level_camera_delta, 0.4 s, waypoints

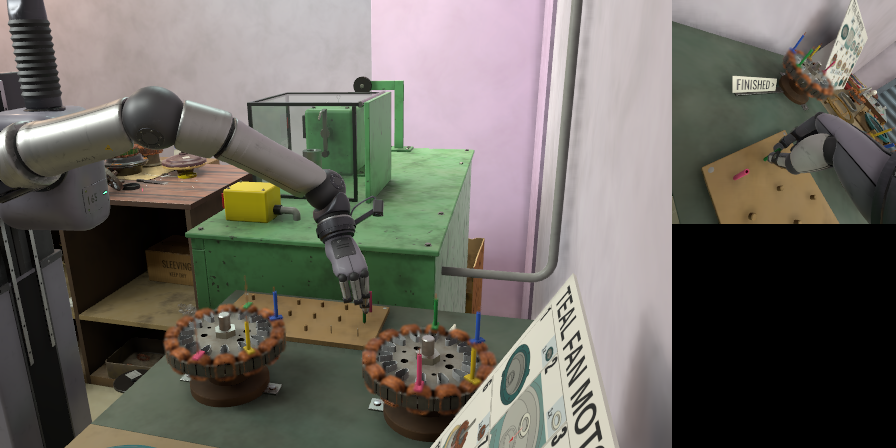R 33 413 851, 17 98 3, 15 0 -99, 0, tips 13 32 105, 13 47 106, 5 37 62, -8 34 55. Base. Camera 449, -1 31 95, 100 3 0

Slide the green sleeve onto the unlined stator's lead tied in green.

R500496500t500502499i500498499m500500499r500500499 B500500500
